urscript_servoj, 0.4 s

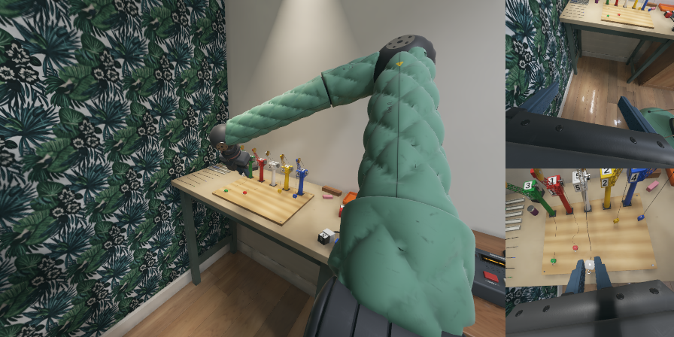R joints -2 125 -10 118 81 -78 -62, 580 -698 156, 4 -59 -81, -100 -6 0, 18. L joints 63 20 -36 94 88 -89 143, 830 -31 197, 1 -76 -65, -99 7 -11, 110. Torso joints 491. Camera 113 -81 477, 53 -77 -37, -82 -57 0
servoj([-0.0432, 2.1744, -0.1721, 2.0571, 1.4215, -1.3684, -1.0835]) # right
rq_move(213) # right
servoj([1.0998, 0.3426, -0.6210, 1.6419, 1.5312, -1.5594, 2.5019]) # left
rq_move(0) # left
set_torso([0.491])

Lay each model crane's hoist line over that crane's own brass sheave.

servoj([-0.1678, 2.1534, -0.2669, 2.0514, 1.1206, -1.3277, -0.9298]) # right
rq_move(254) # right
